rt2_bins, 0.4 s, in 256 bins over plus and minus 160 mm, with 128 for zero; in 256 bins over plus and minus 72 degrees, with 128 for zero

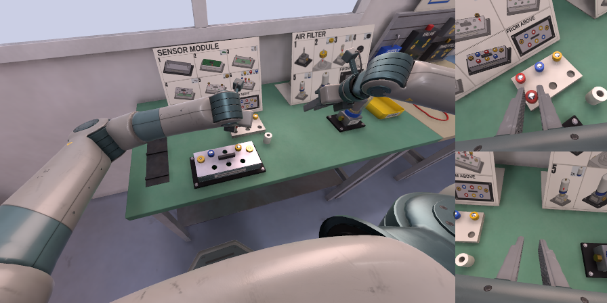R 516 -461 982, 60 -7 -79, -12 -99 -1, 28. L 573 -184 923, 57 -30 -77, -46 -89 0, 22. Camera 126 -24 1373, 57 -17 -80, -28 -96 0

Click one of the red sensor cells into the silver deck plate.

0 128 128 128 128 128 128 198 74 166 150 128 128 140 255
